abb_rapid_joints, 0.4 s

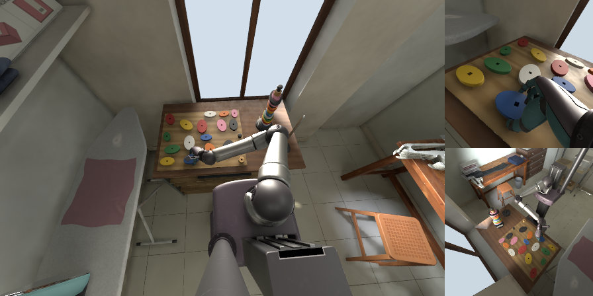R joints 24 112 58 108 11 -50 -65, 407 318 823, -10 41 -91, 97 25 0, 45, tips 15 6 125, 15 87 126, 6 44 74, -10 40 66, -22 39 60. Torso joints 847. Base. Camera 6 150 1713, 46 -3 -89, -7 -100 0
MoveAbsJ [24.3,112.3,57.9,107.7,11.0,-49.8,-65.2], vmax, fine, tool0;
g_MoveTo 44.8;
Set_thumb [15.0,5.6,124.5];
Set_index [15.2,87.2,125.6];
Set_middle [6.1,43.7,73.9];
Set_ring [-9.6,40.0,65.6];
Set_little [-21.6,39.0,59.8];
Set_torso [846.6];
Set_base [0.0,0.0,0.0];

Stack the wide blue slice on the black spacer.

MoveAbsJ [24.3,112.4,57.9,107.6,10.9,-49.8,-65.1], vmax, fine, tool0;
g_MoveTo 26.7;
Set_thumb [15.7,25.7,123.0];
Set_index [16.5,67.6,124.0];
Set_middle [6.1,43.7,69.9];
Set_ring [-9.6,40.0,62.6];
Set_little [-20.3,39.1,56.0];
Set_base [-0.1,0.1,0.0];
